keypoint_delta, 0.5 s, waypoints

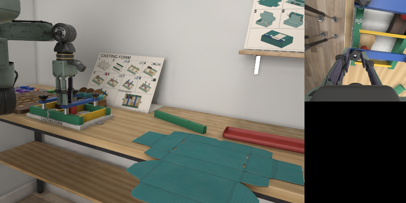R -320 219 946, 1 100 0, 35 0 94, 31. Base. Camera 1173, 1 22 98, 100 -6 0

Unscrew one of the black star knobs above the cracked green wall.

R499497499470500506526501494 B499500500
